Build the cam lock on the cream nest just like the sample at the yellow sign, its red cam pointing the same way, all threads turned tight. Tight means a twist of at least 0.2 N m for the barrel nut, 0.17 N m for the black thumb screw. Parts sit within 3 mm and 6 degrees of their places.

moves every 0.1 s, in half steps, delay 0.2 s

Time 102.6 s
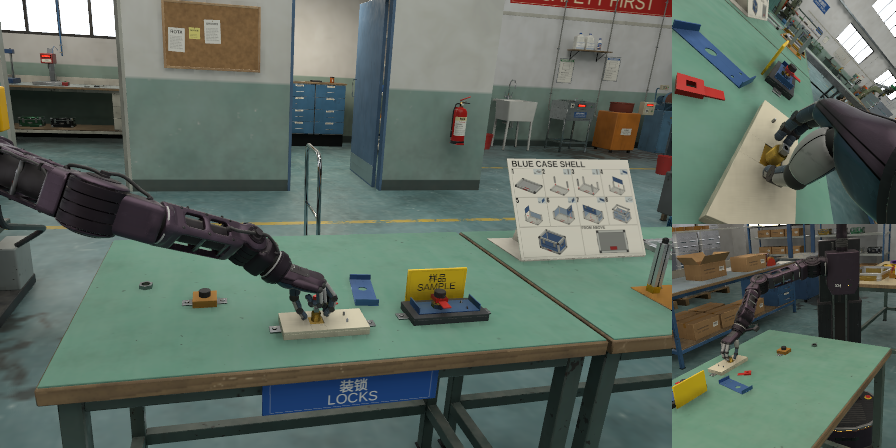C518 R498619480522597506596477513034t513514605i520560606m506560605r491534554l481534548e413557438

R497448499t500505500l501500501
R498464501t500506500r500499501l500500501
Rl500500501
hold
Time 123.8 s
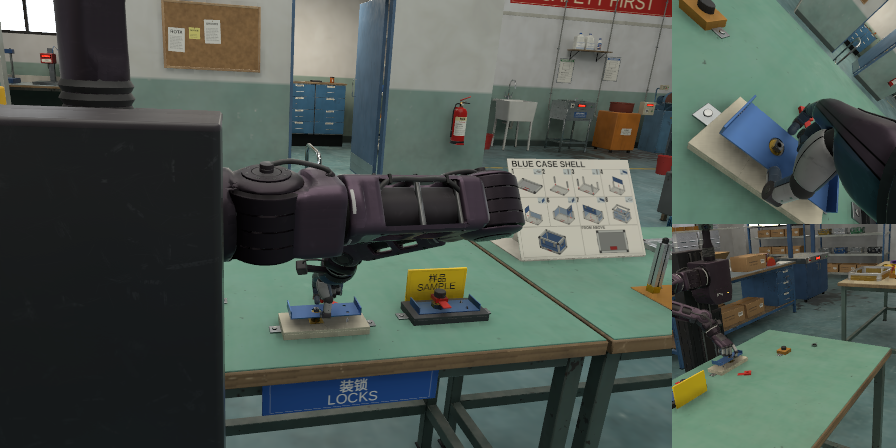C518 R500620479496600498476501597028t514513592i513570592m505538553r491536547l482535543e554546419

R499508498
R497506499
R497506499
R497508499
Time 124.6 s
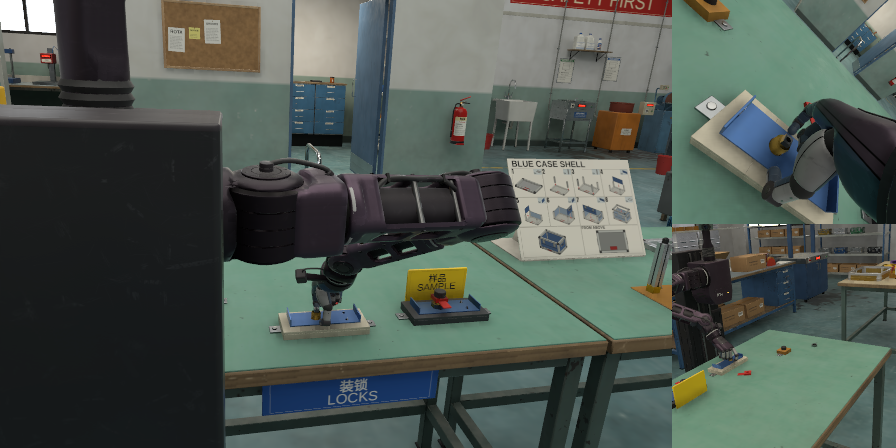C518 R500624479496600498476501597028t514513592i513570592m505538553r491536547l482535543e554546420

hold
hold
hold
Rt499509497i502489497
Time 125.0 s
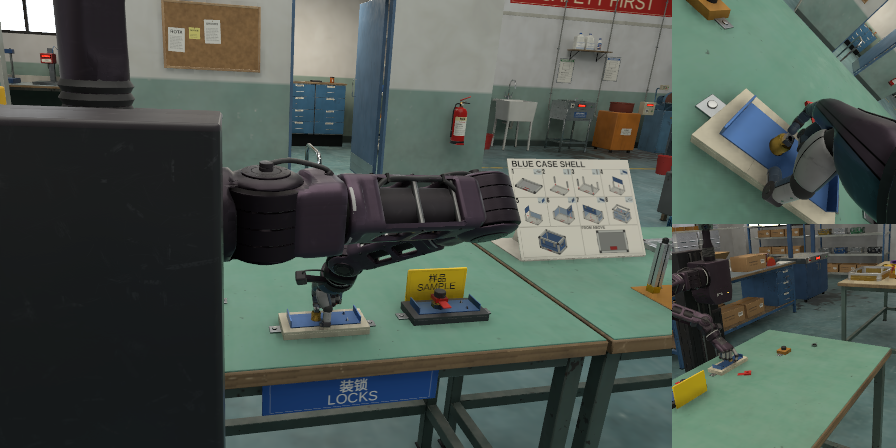C518 R500624479496600498476501597028t513513592i513570592m505538553r491536547l482535543e553547421

Rt501500500i500499500
Rt499498500i500502503
Rt500496501i500503504
Rt500497501
hold
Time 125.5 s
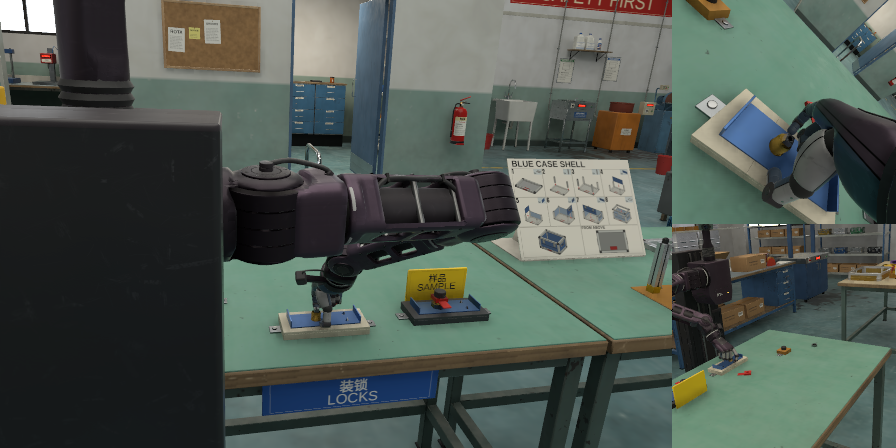C518 R500624479496600499476500597031t513511592i513570594m505538553r491536547l482535543e554547421

Ri500503502
R498502501i500504502
R498486501
R498462501i500505502
R498438501t500499501i500501500m500500501r500499501l500499501
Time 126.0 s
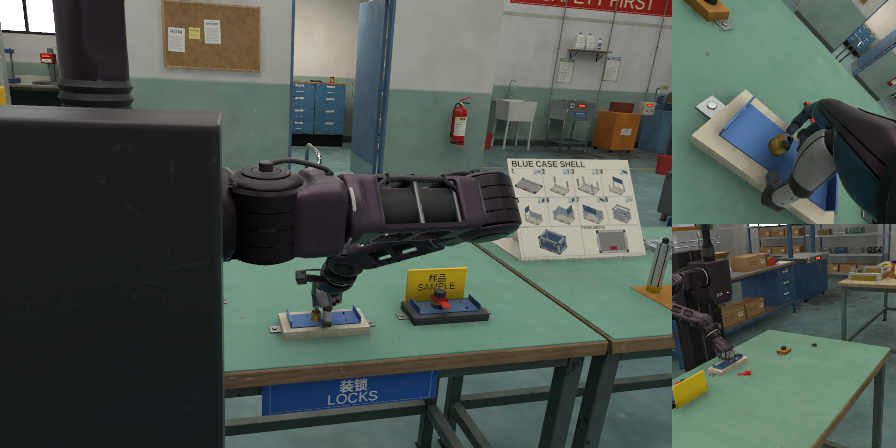C518 R500623479496600499476500597033t513509593i513571596m505538553r491536547l482535543e554546420

R497426499t500498501i500498497m500499505r500500503
R496440498m500498506r500499504l500499502
R497468499m500499506l501499505
Rm500500505r501498504
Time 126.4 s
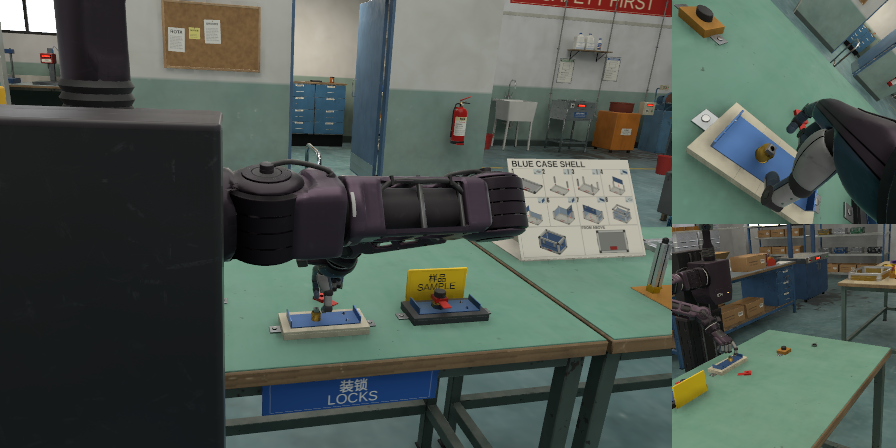C518 R500612479496600499476500597035t513508594i513573595m505537556r491536549l482534544e556545415

Rt500499499r500499504l500499503
Rr500499503l500499502
Rm500500501l500500501
Rr500500501
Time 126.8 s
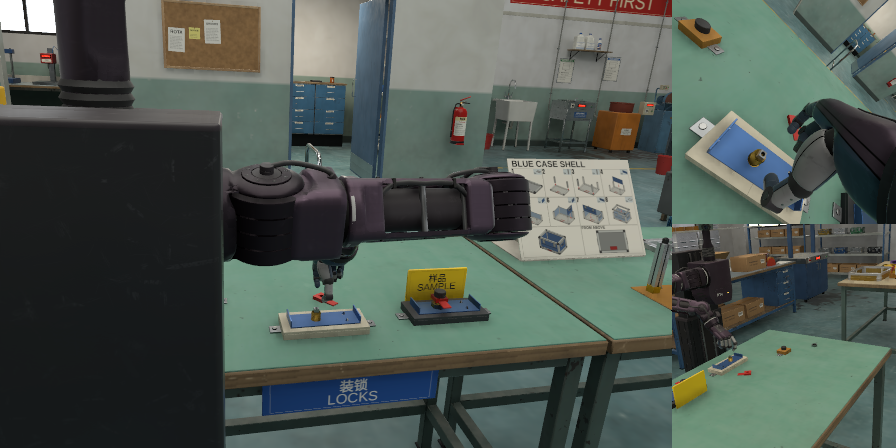C518 R500610479496600498476501597035t513506593i513573594m505536562r491534555l482533549e556545415

Rl500500501
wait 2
Rt500500501i500500501m500500501
Rt500497505i501504506m500501510
Rt501492510i503511510m499511529
Rt501486509i504514508m499537539
Rt502488505i505511503m500549531
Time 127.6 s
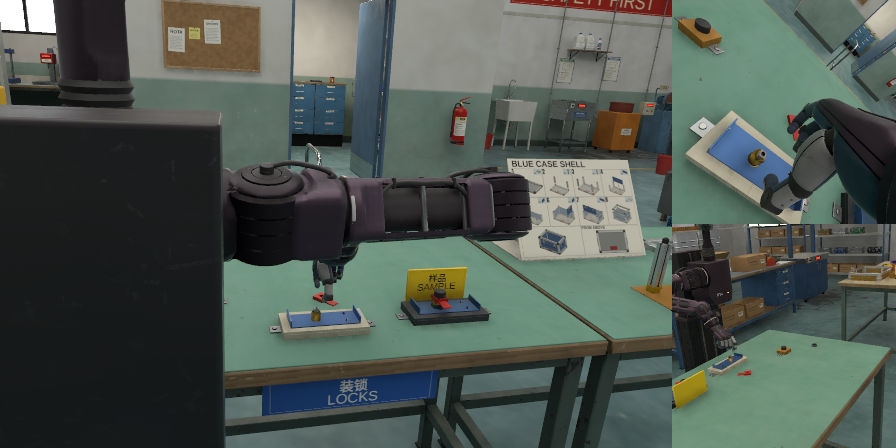C518 R500610479496600498476501597042t513503599i514578601m505537575r491534555l482533550e556545415

Rt499492501i504505501m501541514
Rm501523502
hold
Ri501500500
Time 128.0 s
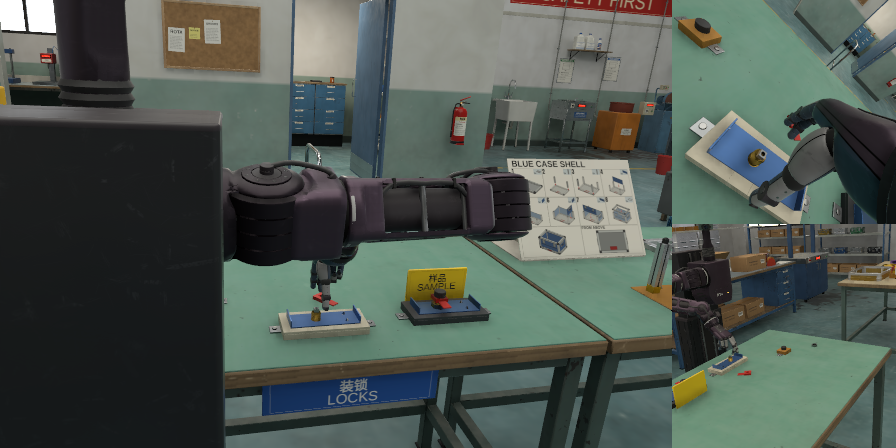C518 R500610479496600498476501597080t514490604i519589604m505585606r491534555l482533550e556545415

R480494505503498501500t500512501i501485501m501489500
R446486519508494502500t500515501
R410482534517490501500t500514500i500487500m500489499
R386486544525486503500t500511500i500488500m500489500
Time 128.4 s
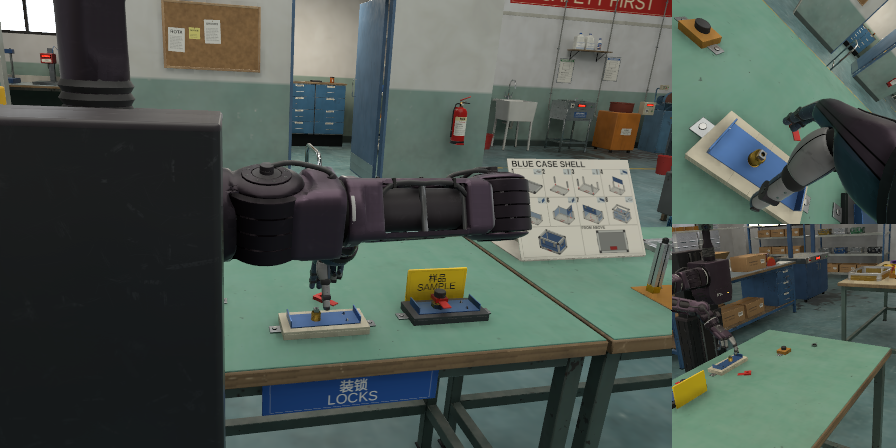C518 R498609480496600500475499597073t513496605i520581606m505584606r491534555l482533550e555544418

R375490548530484503500t500506500i500494500m500488500
R372492548533484503500t500507500i500495500m500489500
R370492549532484502500i500497500m500495500
R370494549527486502500t500504500m500499500
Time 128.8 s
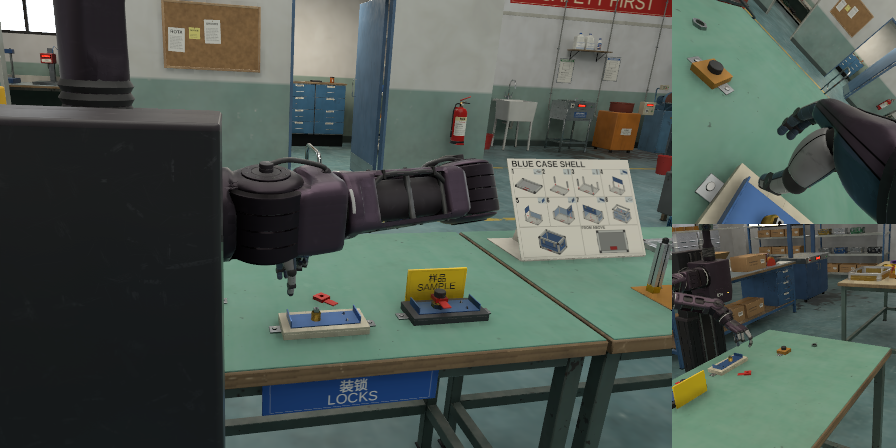C518 R477606489494599515467484593047t513509605i520568605m505569605r491534555l482533550e544544437

R370496552518486498500t500513498i499492499m500495499r500500498l501500498e400516589
R368498553507486496500t500504500i500497500m500497500r501500500l501500500e388502585
R371500553496484493500t500498500i500501500m500499500r500500501e380486576
R370502556485484491500m500502501r500500501l500500501
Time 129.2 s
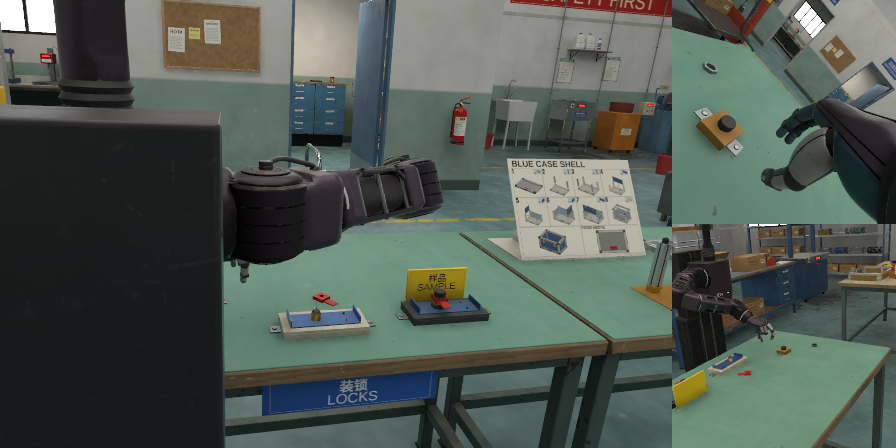C518 R452606499491595529458470586032t513519604i520562605m505564605r492534554l482533549e525547454

R373504557479484489500m500502500
R371506558475484490500
R373510557473484491500
R373514557473484491500
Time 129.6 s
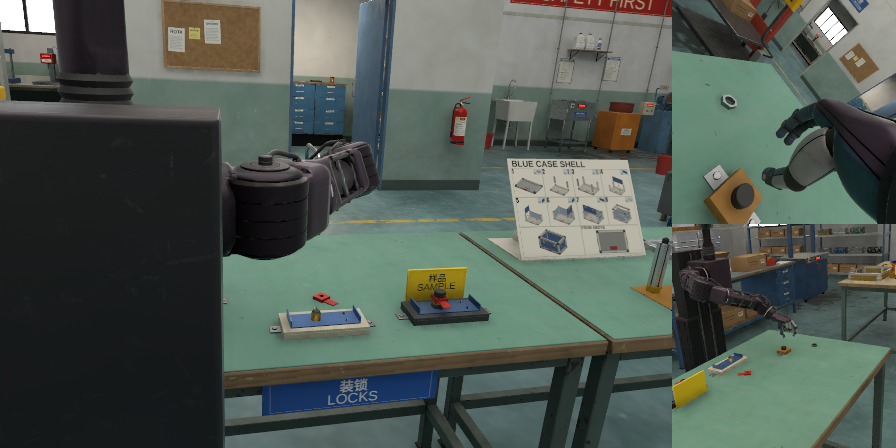C518 R427607509495598518447482583038t513514604i520565605m505565605r492534555l482533550e499543465

R394528546480488494500
R431548528487492498500
R472550512
R493530504
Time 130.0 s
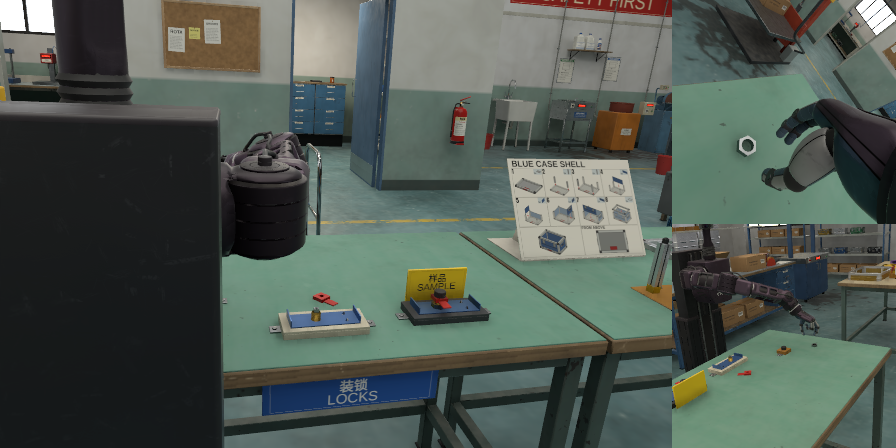C518 R405611517500600501439499579039t513514604i520565605m505565605r492534555l482533550e472547465

R501508502502500499500
hold
hold
R494518494
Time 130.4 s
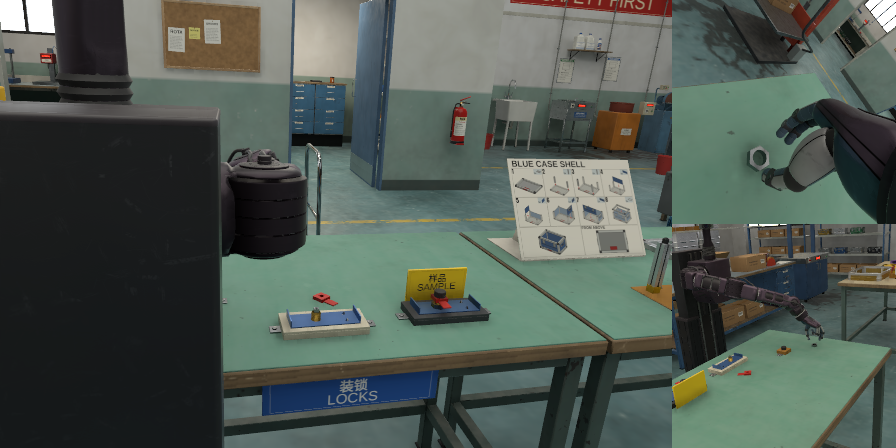C518 R403617518500600500438500579039t513514604i520565605m505565605r492534555l482533550e470550465

R490536492
R489546490
R494538494
R499522498
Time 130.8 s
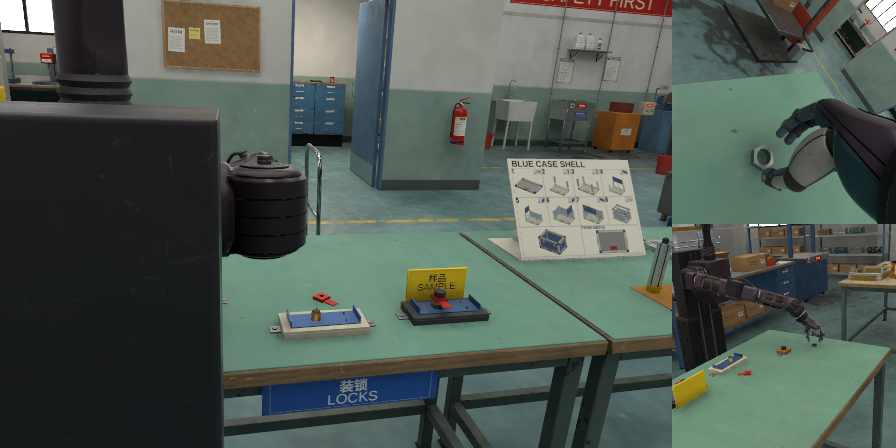C518 R401622517500600500438500579039t513514604i520565605m505565605r492534555l482533550e468554464

R499508498
hold
hold
hold
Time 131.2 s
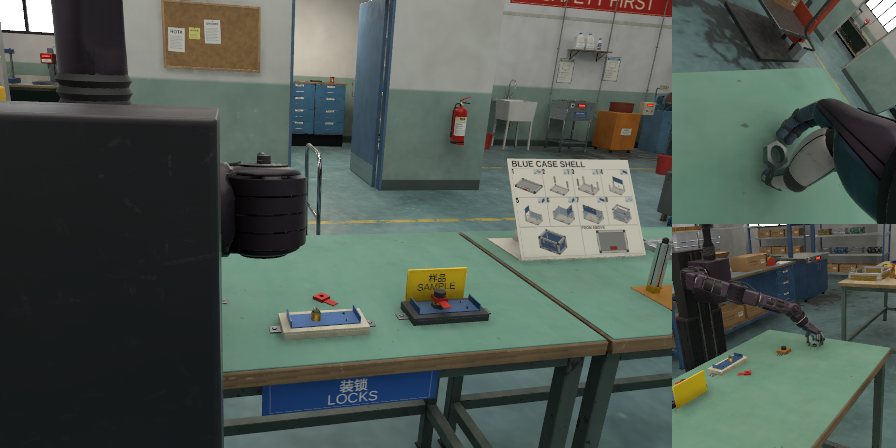C518 R401625517500600500438500579038t513514604i520565605m505565605r492534555l482533550e467556463

Rt500512500i500489500m500488500
hold
Rt500512500i500488500m500489500
Rt500505499i499499499m500500499l500500499
Rt501511497i499498499m500498498r500500498l500500498
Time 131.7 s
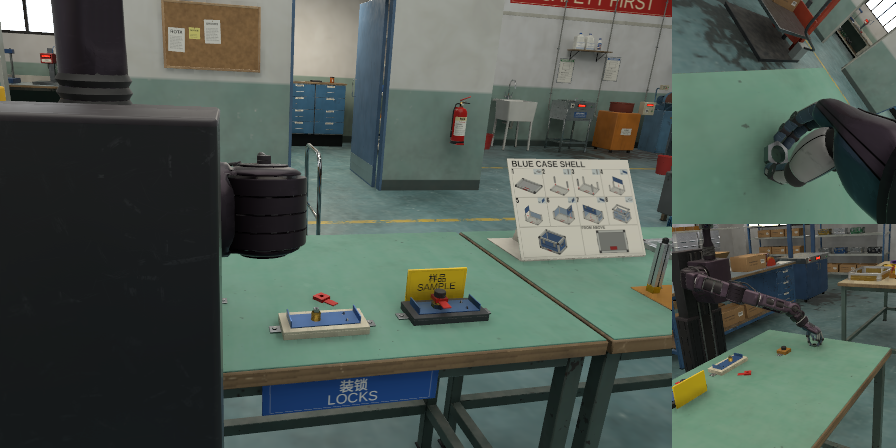C518 R401625517500600500438500579023t513520605i520556606m505556606r492534555l482533550e467556463

Rt501515495i499496498m499496497l501500498
R499492498m499494498r500500497l501500498
R499474498t501514496i499491498m500491497l501500498
R500456500r500500498
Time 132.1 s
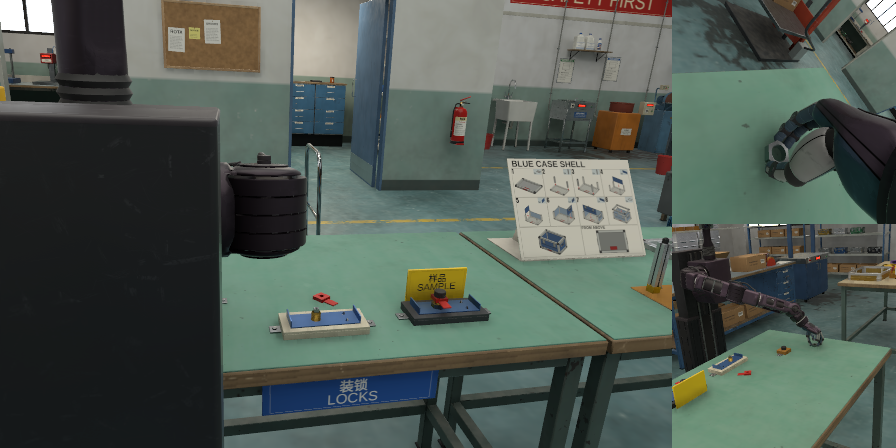C518 R401625517500600500438500579022t513523604i520558605m505558605r492534553l483533548e467556463

R500448500r500500498l500500498
R501458497i499492498m499492498r500500498l500500498
R498474497
Rr500500498l500500498
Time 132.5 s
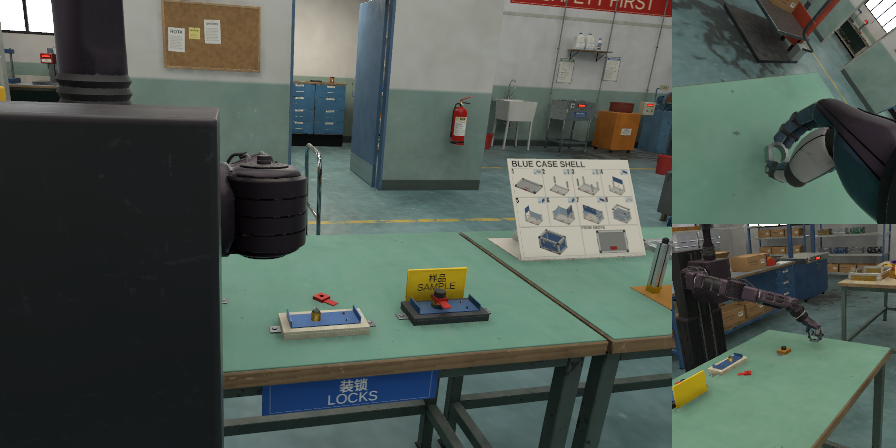C518 R401616517500600500438500579022t513522604i520557605m505557605r492534551l482533546e470551465

hold
hold
Rr500501498l500501499
hold
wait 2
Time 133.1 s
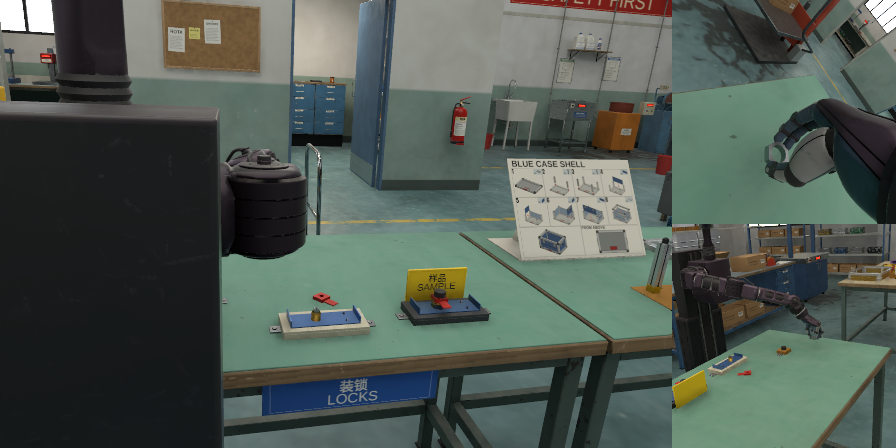C518 R401616517500600500438500579022t513522604i520557605m505557605r492535547l482534543e470550465

Rr499501499l500501500
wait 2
R520484487504486502500e541480505
R545468475508468502500e581466509
R577460465515450502500e621460506
R594462454520438502500e634462497
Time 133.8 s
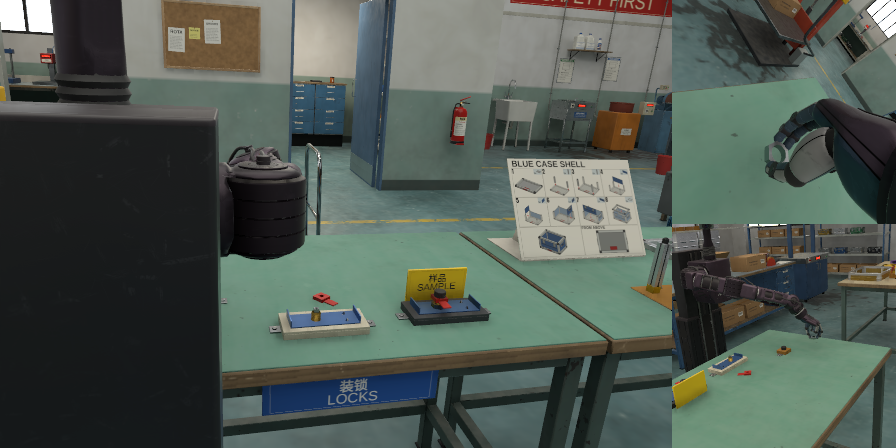C518 R405613516499600503432497573022t513522604i520557605m505557605r491535547l482535543e477547466

R605466450523430500500
R609466445524426497500
R611466444526426493500
R609466445527426490500
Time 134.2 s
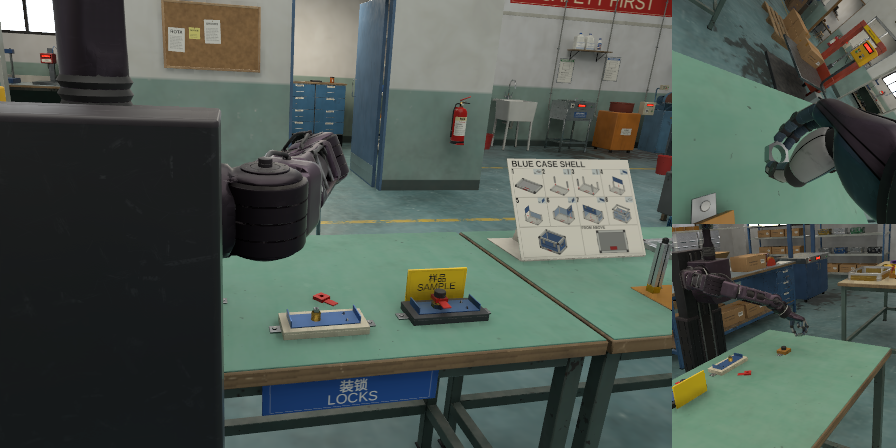C518 R424606508495599516407489536022t513522604i520557605m505557605r491535547l482535543e503541464

R600470448526430489500
R585474455522440489500
R552482470515462493500
R522492486
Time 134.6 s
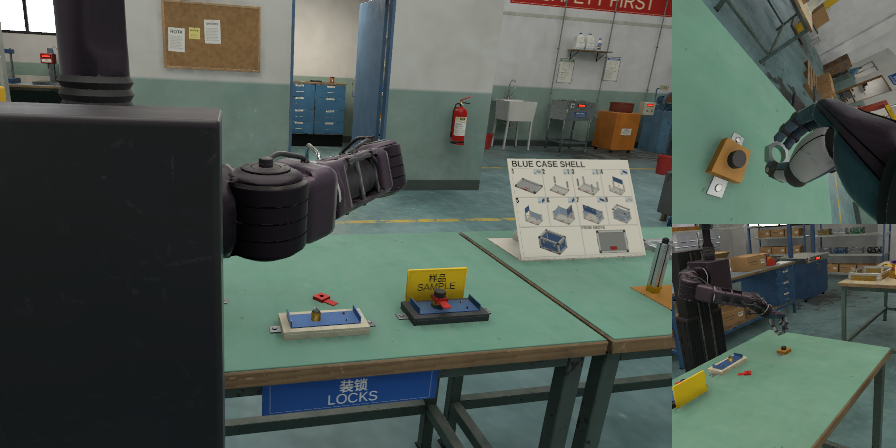C518 R444600499490595530401493491022t513522604i520557605m505557605r491535547l482535543e524543455

hold
hold
hold
Rt500514496r500501500 B500500495
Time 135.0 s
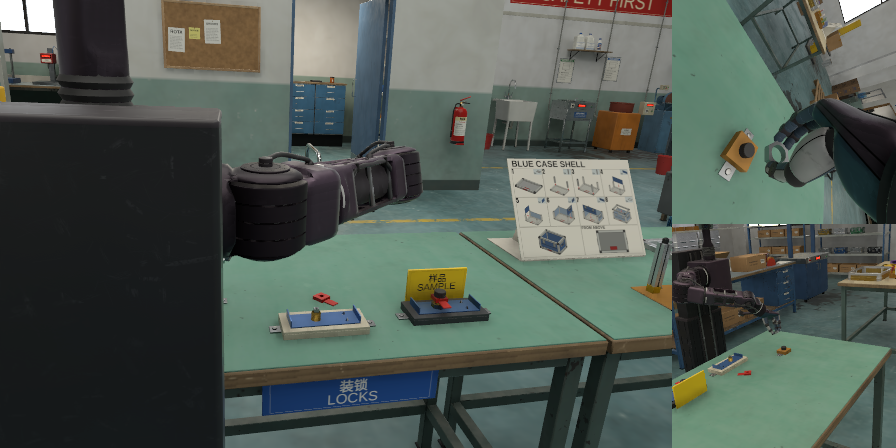C518 R446600498489594532402494483022t513522604i520557605m505557605r491535547l482535543e526544453

B500500481
B500499463
B499499448
B499498441
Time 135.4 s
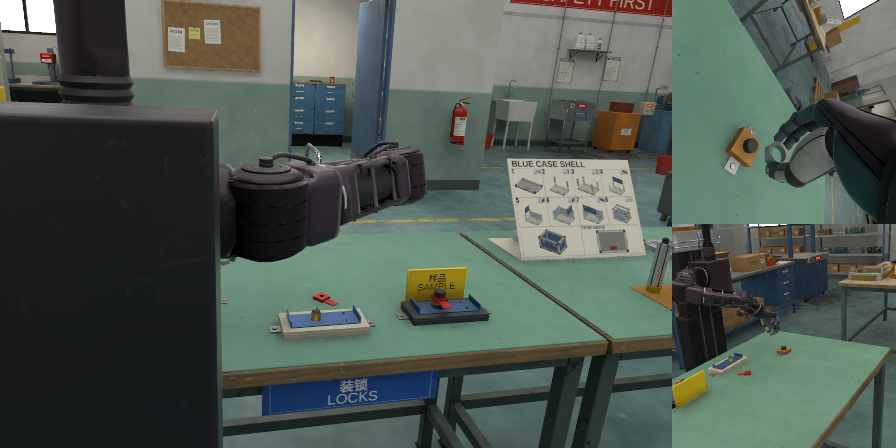C518 R453600498491594533401494488022t512522604i520557605m505557605r491536547l482535543e531544449

B499499443
B500499455
B500499473
hold
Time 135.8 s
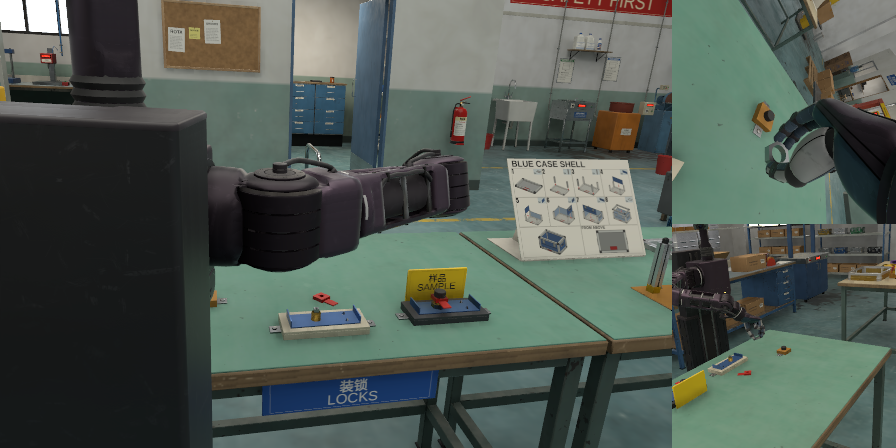C518 R475600495496594534400494504022t512522604i520557605m505557605r491536547l482535543e543544435

hold
hold
hold
hold
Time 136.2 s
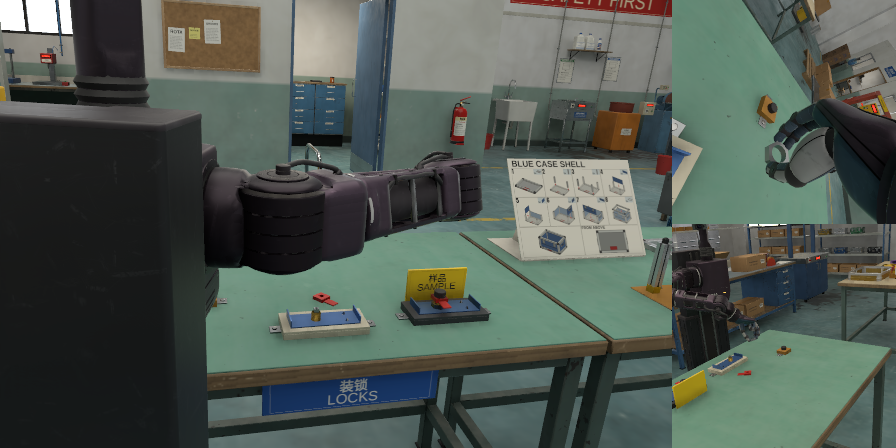C518 R477600494496594534400494505022t512522604i520557605m505557605r491536547l482535543e545544433

hold
R529510478492478491500
R560522456480454482500
R588534437464434480500
R593538434456428485500
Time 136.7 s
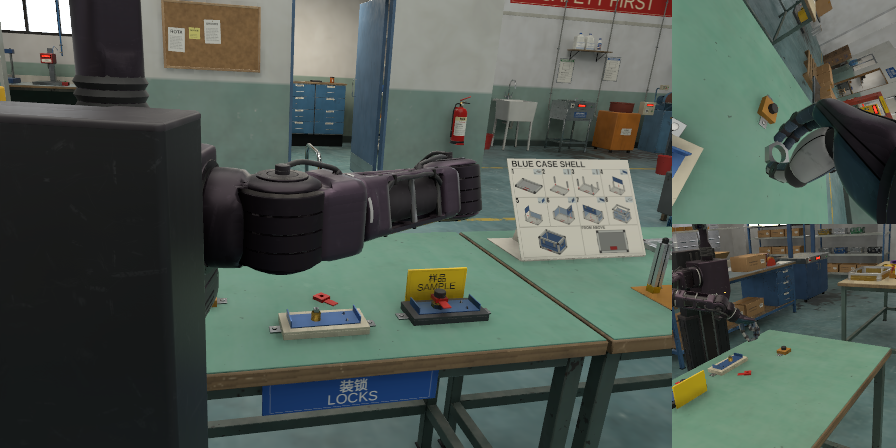C518 R480601492497595531400498497022t512522604i520557605m505557605r491536547l482535543e546545432

R575546447459440490500
R546552465469458495500e476518522
R522538482e483508518
R506518491493492500500e490500511
